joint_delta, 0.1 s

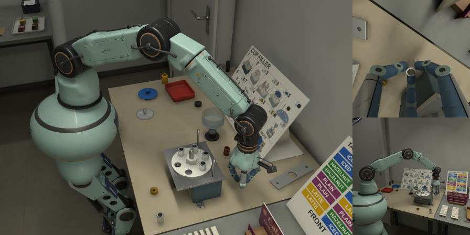R joints 47 58 64 5 53 128, 431 -476 872, 1 0 -100, -100 -3 -1, 16, tips 0 -16 146, 14 8 146, -13 7 146. Torso joints 308. Base. Camera 25 -1126 1727, 22 75 -62, 96 -29 -2

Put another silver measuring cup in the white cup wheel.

R509437544500519460485t500512495i484491491m516491491 B500500500
